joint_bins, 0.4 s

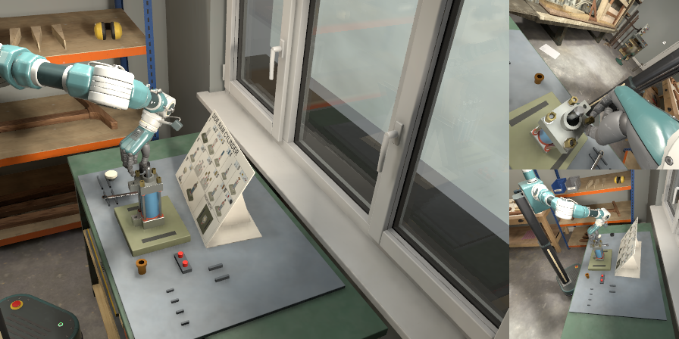R joints -49 93 17 99 106 -93 -154, 249 -446 1007, -4 3 -100, -94 33 5, 6, tips 17 33 125, 15 62 126, 6 45 70, -10 42 62, -21 41 56. Torso joints 868. Base. Camera -837 -1258 1920, 77 30 -56, 40 -92 6

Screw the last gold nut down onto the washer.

128 128 128 128 128 128 128 0 117 133 128 139 124 128 128 128 128 128 128 128 128 128 128 128 128 128 128
